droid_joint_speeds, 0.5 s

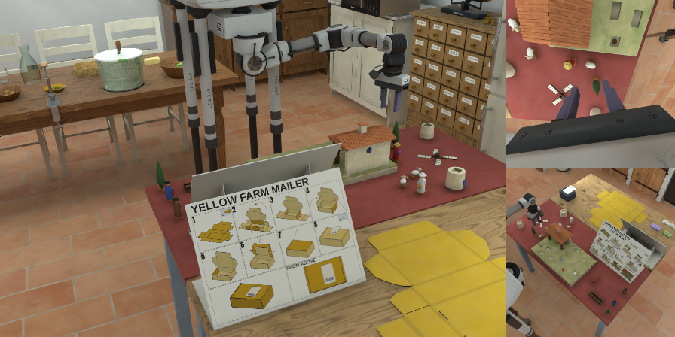R joints -83 99 84 88 81 96 67, 675 346 190, 0 -1 -100, -95 -30 0, 43. Torso joints 632. Base. Camera 2059 -751 847, -82 33 -46, 40 92 -5

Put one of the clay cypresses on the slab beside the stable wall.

[-0.11, -0.13, 0.13, -0.10, 0.13, -0.12, 0.10, 0.61, 0.000, 0.000, 0.000, 0.000]
